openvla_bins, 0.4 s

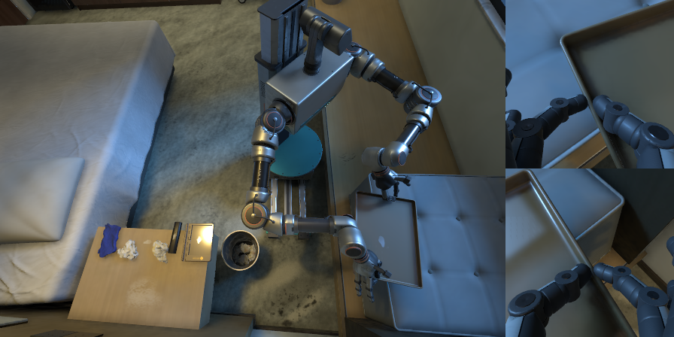R 462 407 863, 58 70 43, -64 71 -29, 0, tips 0 -7 143, 23 78 145, 0 11 146, -23 85 142. L 606 119 987, 58 70 42, -64 71 -29, 3, tips 0 12 144, 23 -79 145, 0 -9 146, -23 -77 146. Base. Camera 1117, -7 -43 -90

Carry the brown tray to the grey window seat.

128 128 128 128 128 128 0 128 128 128 128 128 128 128 128 128 128 128 128 128 128 128 128 128 128 0 128 128 128 128 128 128 128 128 128 128 128 128 128 128 158
